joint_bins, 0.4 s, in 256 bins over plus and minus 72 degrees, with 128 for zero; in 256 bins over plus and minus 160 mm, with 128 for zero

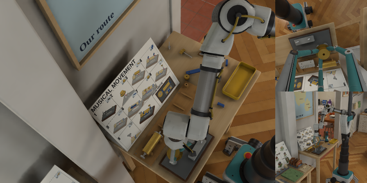R joints 111 -24 -118 99 106 -53 62, 332 283 921, 0 0 -100, 65 76 0, 34, tips 0 -16 197, 26 14 200, -23 11 199. Torso joints 427. Base. Camera 124 563 2134, 37 -29 -88, -77 -63 -12

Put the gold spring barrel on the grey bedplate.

126 127 126 132 115 132 149 28 128 128 128 128 128 128 128 128 128 128 128 128 128
